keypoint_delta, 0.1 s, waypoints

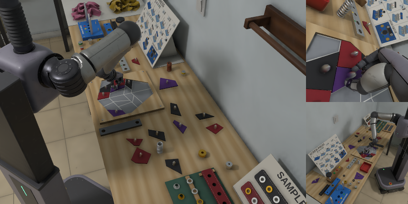R -195 984 1175, 1 100 3, 47 -3 88, 9, tips 12 24 104, 13 54 105, 6 37 62, -8 34 55. Base. Camera 1002, -1 68 73, 100 1 0

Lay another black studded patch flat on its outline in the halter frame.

R511470493496499495500501493t500499501i500500500m500500500 B500500500
